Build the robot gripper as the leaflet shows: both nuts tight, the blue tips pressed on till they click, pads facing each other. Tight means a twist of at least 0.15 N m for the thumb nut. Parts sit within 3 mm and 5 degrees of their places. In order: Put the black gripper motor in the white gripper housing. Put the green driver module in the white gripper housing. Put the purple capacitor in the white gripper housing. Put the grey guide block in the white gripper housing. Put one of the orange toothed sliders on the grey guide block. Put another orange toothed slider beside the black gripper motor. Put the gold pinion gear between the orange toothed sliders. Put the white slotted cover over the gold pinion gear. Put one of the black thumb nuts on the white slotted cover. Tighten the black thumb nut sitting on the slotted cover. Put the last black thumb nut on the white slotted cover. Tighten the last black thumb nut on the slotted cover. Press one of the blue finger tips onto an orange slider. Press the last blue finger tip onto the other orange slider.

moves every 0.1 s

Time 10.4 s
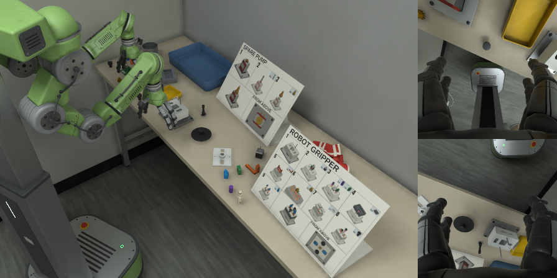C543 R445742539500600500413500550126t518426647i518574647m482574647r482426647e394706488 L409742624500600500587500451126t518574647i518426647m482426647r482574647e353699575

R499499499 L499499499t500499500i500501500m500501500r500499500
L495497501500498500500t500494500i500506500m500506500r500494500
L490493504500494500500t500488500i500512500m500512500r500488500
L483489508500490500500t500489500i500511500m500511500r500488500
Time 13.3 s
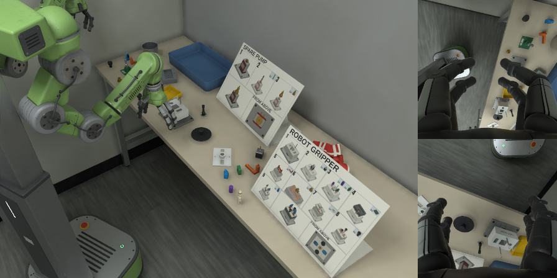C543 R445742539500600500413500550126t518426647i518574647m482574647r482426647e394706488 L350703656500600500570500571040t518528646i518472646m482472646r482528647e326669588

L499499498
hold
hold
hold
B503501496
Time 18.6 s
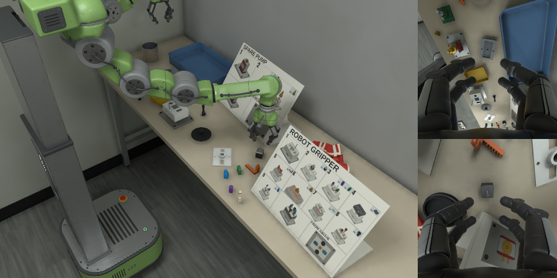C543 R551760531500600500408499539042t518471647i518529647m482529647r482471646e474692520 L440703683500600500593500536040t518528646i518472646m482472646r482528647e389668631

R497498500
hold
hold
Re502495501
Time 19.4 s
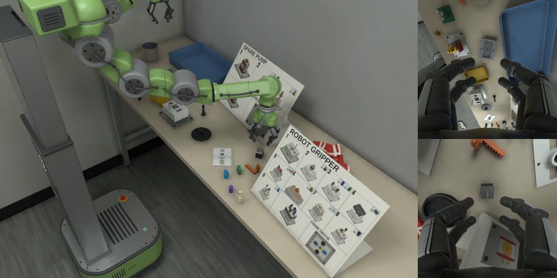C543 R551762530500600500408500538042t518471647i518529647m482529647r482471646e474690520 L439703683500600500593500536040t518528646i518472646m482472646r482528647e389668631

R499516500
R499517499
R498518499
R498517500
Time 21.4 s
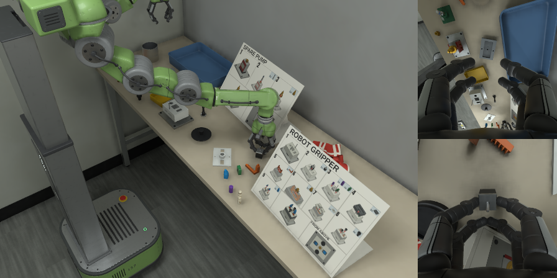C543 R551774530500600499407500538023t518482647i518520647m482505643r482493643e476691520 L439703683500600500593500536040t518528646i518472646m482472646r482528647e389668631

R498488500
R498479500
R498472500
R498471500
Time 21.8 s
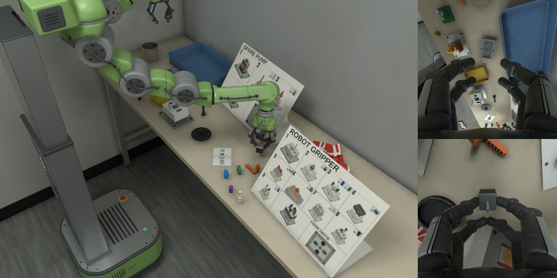C543 R551765530501600500407501538023t518482647i518520647m482505643r482493643e474692520 L439703683500600500593500536040t518528646i518472646m482472646r482528647e389668631

R498476500
R498485500
R499493500
hold
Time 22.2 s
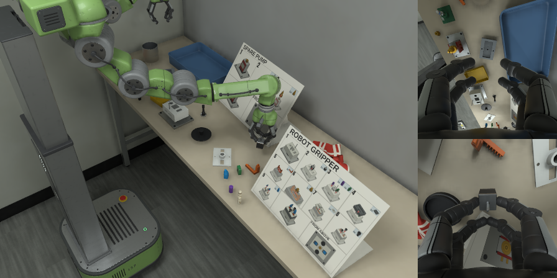C543 R551760531501600500407501538023t518482647i518520647m482505643r482493643e474691520 L439703683500600500593500536040t518528646i518472646m482472646r482528647e389668631

hold
hold
R492497504500501500500
R483496510500503500500
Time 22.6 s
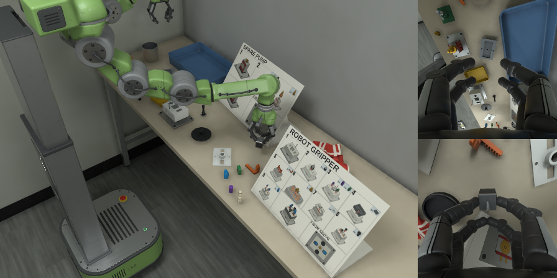C543 R549760532500600500408500539023t518482647i518520647m482505643r482493643e473691520 L440703683500600500593500536040t518528646i518472646m482472646r482528647e389668631

R471496518500505500500
R462495525500506500500
R457495529500507500500
R455495530500508501500
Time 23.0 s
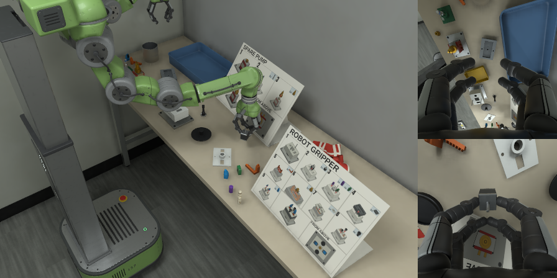C543 R533758543501600500412501548023t518482647i518520647m482505643r482493643e459700523 L439703683500600500593500536040t518528646i518472646m482472646r482528647e389668631

R455495530500508501500
R455495530500507501500
R455496530500507501500
R455496530500508501500
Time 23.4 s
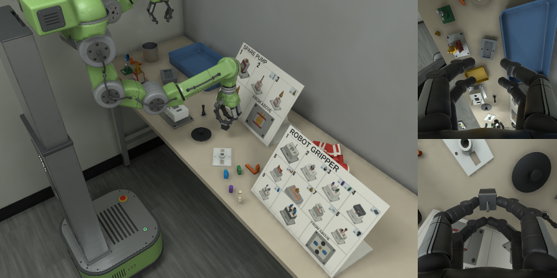C543 R514756556502600499418502557023t518482647i518520647m482505643r482493643e445706526 L439703683500600500593500536040t518528646i518472646m482472646r482528647e389668631

R455495530500508501500
R455495531500508501500
R456495531501507501500
R456495530501507501500
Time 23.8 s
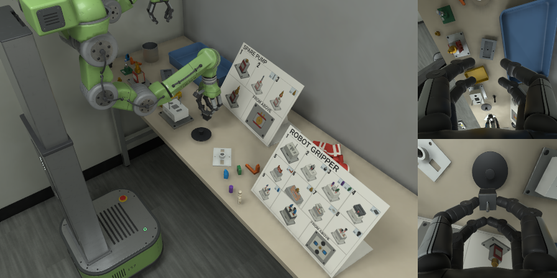C543 R495754570502600500425501567023t518482647i518520647m482505643r482493643e434709527 L439703683500600500593500536040t518528646i518472646m482472646r482528647e389668631

R455496529500508501500
R455496530500508501500
R455495530500508501500
R455495530501508501500
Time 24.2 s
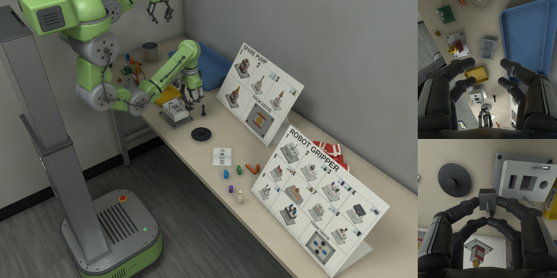C543 R476752584502600499434502575023t518482647i518520647m482505643r482493643e426711529 L439703683500600500593500536040t518528646i518472646m482472646r482528647e389668631

R458495528501507501500
R461496526500506501500
R471500518500505501500
R483505510
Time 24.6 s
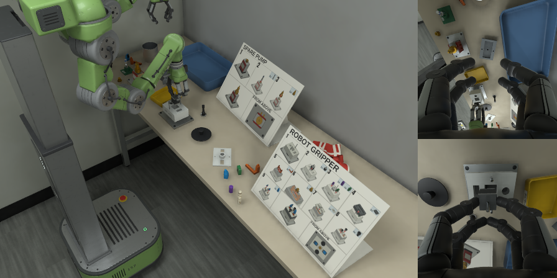C543 R462752594501600499441501581023t518482647i518520647m482505643r482493643e422712532 L439703683500600500593500536040t518528646i518472646m482472646r482528647e389668631

R493504504501501501500
hold
hold
hold
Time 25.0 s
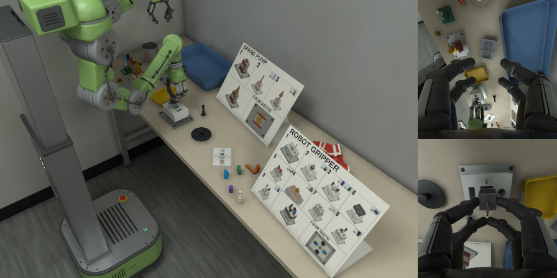C543 R461753595501600500441500581023t518482647i518520647m482505643r482493643e422712532 L439703683500600500593500536040t518528646i518472646m482472646r482528647e389668631

hold
R500499498
hold
hold
R500499499
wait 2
R500503499
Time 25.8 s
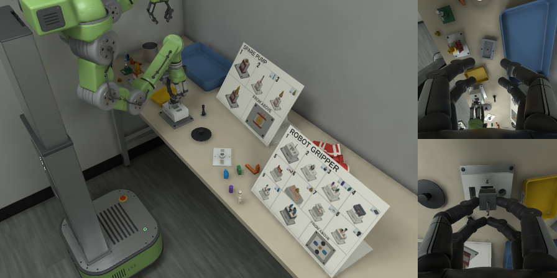C543 R461753595500600500441500581023t518482647i518520647m482505643r482493643e422712532 L439703683500600500593500536040t518528646i518472646m482472646r482528647e389668631

R500508499
R501510499501500499500
R501510499
R500508498
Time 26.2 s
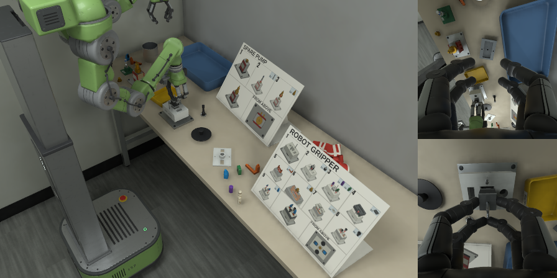C543 R462757595501600501441500581023t518482647i518520647m482505643r482493643e422715531 L439703683500600500593500536040t518528646i518472646m482472646r482528647e389668631

R499507498
R499509498
R499511498
R499511498
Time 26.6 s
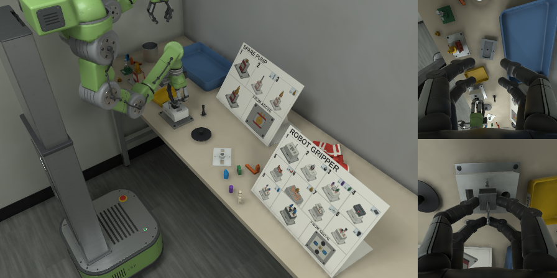C543 R462761595501600501441500581023t518482647i518520647m482505643r482493643e421716531 L439703683500600500593500536040t518528646i518472646m482472646r482528647e389668631

R499509498
R499505498
hold
hold
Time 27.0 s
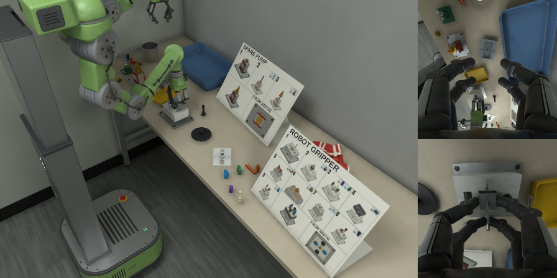C543 R462764595501600501441500581023t518482647i518520647m482505643r482493643e421717530 L439703683500600500593500536040t518528646i518472646m482472646r482528647e389668631

Rt500507498i500490497m500497499r500502499
Rt500499500i500499500m500499500r500501500
Ri500501500m500501500r500499500
Rt500499500i500502500m500502500r500498500
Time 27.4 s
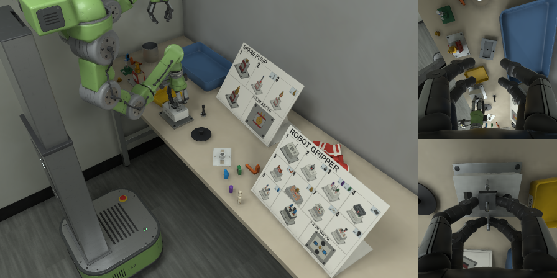C543 R462764595501600501441500581026t518479647i518521647m482506643r482492643e421717530 L439703683500600500593500536040t518528646i518472646m482472646r482528647e389668631

Rt500499500i500503500m500502500r500497500
Rt500498500i500503500m500503500r500497500
Rt500492499i500509500m500516502r500488502
Rt500491499i500509500m500520503r500487503
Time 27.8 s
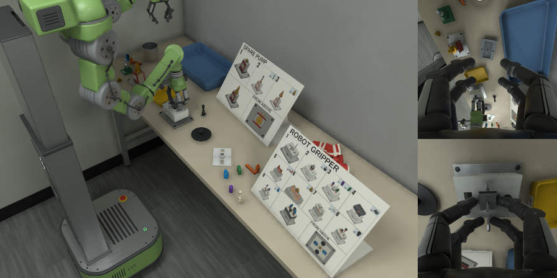C543 R462764595501600501441500581031t518477647i518524647m482512644r482487644e421717530 L439703683500600500593500536040t518528646i518472646m482472646r482528647e389668631

Ri500509500m500516503r500488503
Rt500499500m500507502r500493502
R500495500t500502500i500498500r500496501
R500487500t500503500i500495500
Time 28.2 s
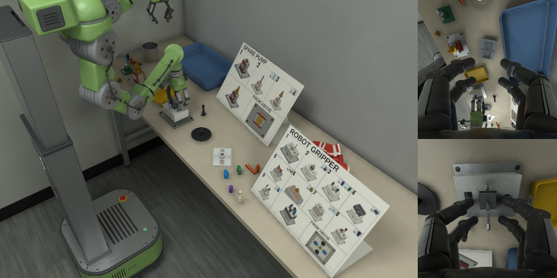C543 R462762595501600501441500581042t518472646i518531647m482527647r482475647e421717530 L439703683500600500593500536040t518528646i518472646m482472646r482528647e389668631

R504479495t500501500i500496500m500501500r500497500
R511472486500501499500t500499500
R520474476500503498500t500499500
R529484467501505497500m500501500
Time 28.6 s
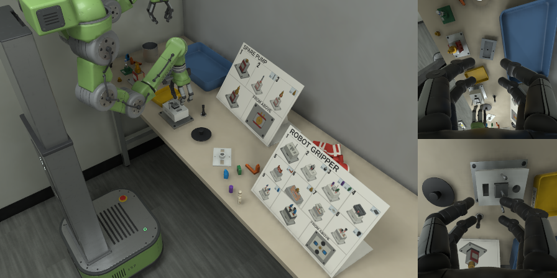C543 R468752588504600502444501583040t518472646i518528647m482527647r482473647e422714529 L439703683500600500593500536040t518528646i518472646m482472646r482528647e389668631

R534491461501506496500
R536493460500506496500
R537494460500506496500
R536494460501506496500
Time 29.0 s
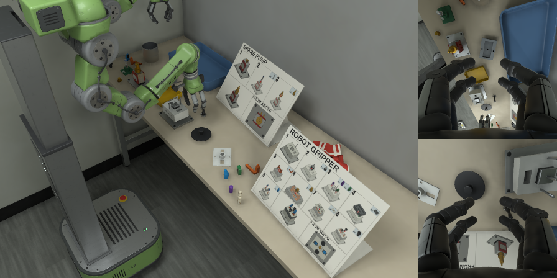C543 R484749570509600503451502587040t518472646i518528647m482528647r482472647e422714523 L439703683500600500593500536040t518528646i518472646m482472646r482528647e389668631

R535495459501506495500
R535497458501506495500
R534501458501506496500
R532504457501506496500
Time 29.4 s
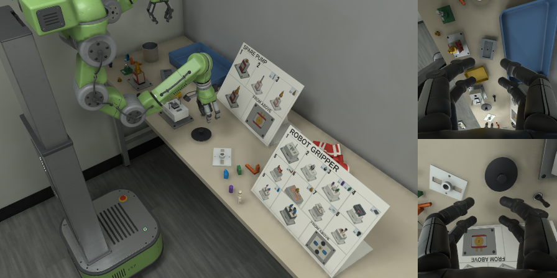C543 R499749552515599504460502591040t518472646i518528647m482528647r482472647e424715519 L439703683500600500593500536040t518528646i518472646m482472646r482528647e389668631

R531507457501505495500
R530511457501506495500
R529513456501506495500
R528514456501506496500
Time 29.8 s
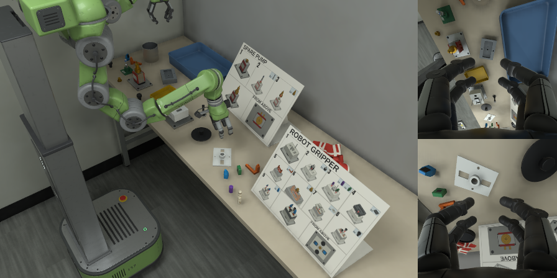C543 R512754533521598505468502595040t518472646i518528647m482528647r482472647e427717515 L439703683500600500593500536040t518528646i518472646m482472646r482528647e389668631

R527515456502506496500
R528515456502506495500
R528514457502505495500
R526514458502505496500
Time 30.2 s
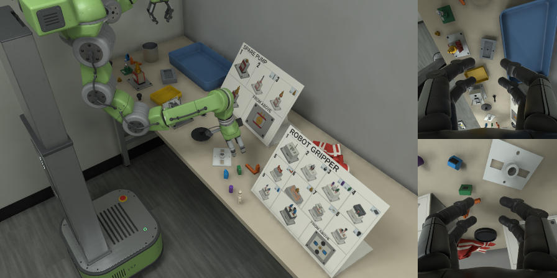C543 R524760514527596506475501597040t518472646i518528647m482528647r482472647e431718511 L439703683500600500593500536040t518528646i518472646m482472646r482528647e389668631

R522512464501505496500
R515508475501504497500
R508503487
R503501495
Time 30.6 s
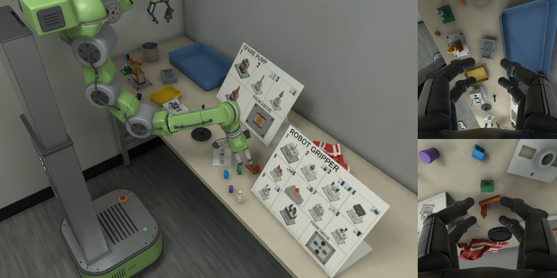C543 R530764504529595507480500598040t518472646i518528647m482528647r482472647e436718508 L439703683500600500593500536040t518528646i518472646m482472646r482528647e389668631

hold
hold
R499499500500500499500
hold
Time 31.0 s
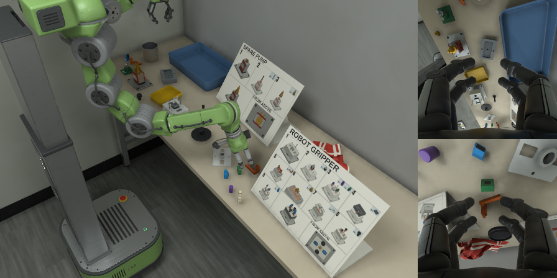C543 R530764504530595506480500598040t518472646i518528647m482528647r482472647e436718508 L439703683500600500593500536040t518528646i518472646m482472646r482528647e389668631

hold
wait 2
R498499501
hold
hold
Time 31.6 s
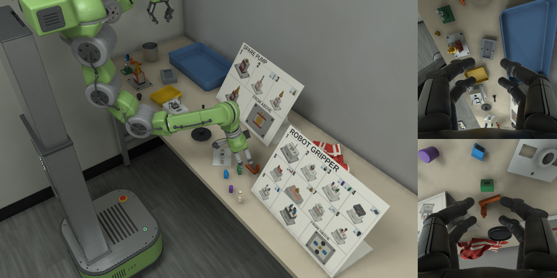C543 R530764504530595506480500598040t518472646i518528647m482528647r482472647e435718508 L439703683500600500593500536040t518528646i518472646m482472646r482528647e389668631

hold
R499504500
R499510500
R499515500
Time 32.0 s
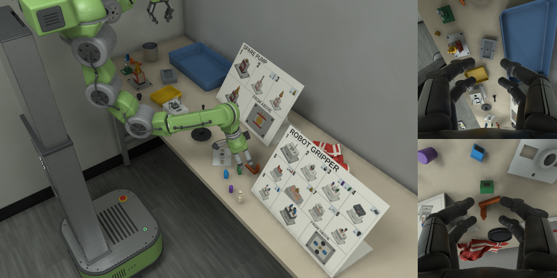C543 R530766504530595506480500598040t518472646i518528647m482528647r482472647e435719508 L439703683500600500593500536040t518528646i518472646m482472646r482528647e389668631

R499518500
R499516500
R498512500
R498506500
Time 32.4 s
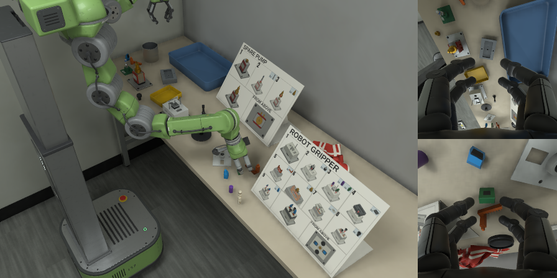C543 R530773505530595506480500598040t518472646i518528647m482528647r482472647e434720508 L439703683500600500593500536040t518528646i518472646m482472646r482528647e389668631

hold
hold
Rt500502500i500497500m500497500r500503500
Rt500508500i500491500m500491500r500509500
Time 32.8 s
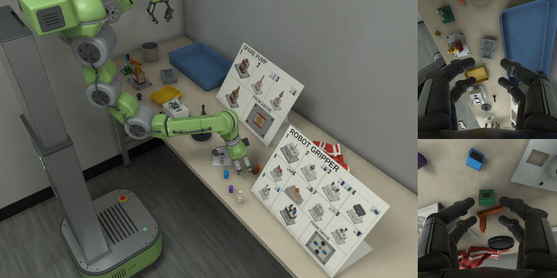C543 R530774505530595506480500598037t518473646i518526647m482527647r482474647e434720508 L439703683500600500593500536040t518528646i518472646m482472646r482528647e389668631

Rt500512500i500488500m500488500r500512500
Rt500512500i500488500m500487500r500512500
Rt500502500i500496499m500496499r500504499
Rt500506497i500488495m500491496r500509496
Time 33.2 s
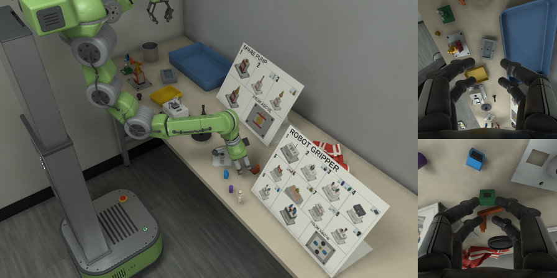C543 R530773505530595506480500598023t518481647i518519647m482515646r482485646e434720508 L439703683500600500593500536040t518528646i518472646m482472646r482528647e389668631

Rt500512494i500480490m500485492r500515492
Rt500516493i500478490m500483492r500517492
Rt500518493i500477490m500486494r500514494
R499494499i500477491m500489496
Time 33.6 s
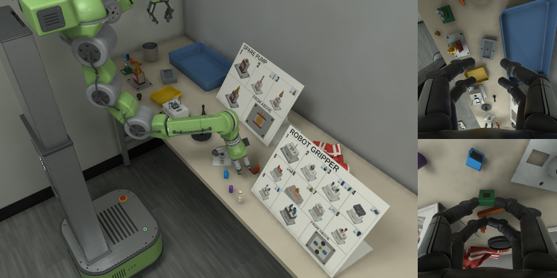C543 R530773505530595506480500598020t518481646i518517646m482506642r482494642e434720508 L439703683500600500593500536040t518528646i518472646m482472646r482528647e389668631

R499488499
R499480500
R500475500
R500479500
